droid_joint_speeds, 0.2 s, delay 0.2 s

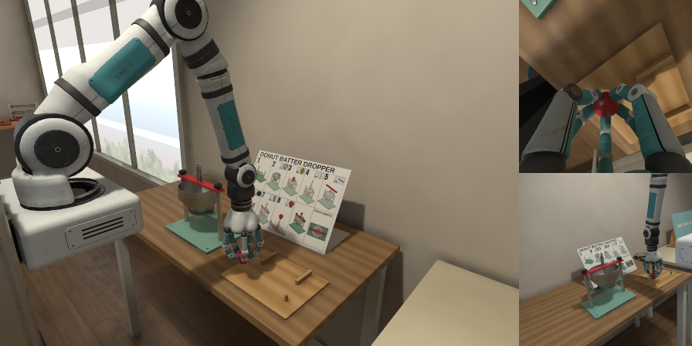R joints 9 42 122 0 15 81, 469 -65 75, 0 0 -100, 0 -100 0, 30, tips 0 -23 146, 22 -7 145, 14 19 146, -14 19 146, -22 -7 146. Torso joints 786. Base. Camera -89 -682 609, 68 66 -32, 70 -72 -1

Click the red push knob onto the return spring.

[-0.23, -0.58, 0.13, -0.01, 0.45, 0.02, 0.90, 0.000, 0.000, 0.000, 0.000, 0.000, 0.000, 0.000, 0.000, 0.000, 0.000, 0.000, 0.000, 0.000, 0.000, 0.000, -0.001, 0.000, 0.000, 0.00]
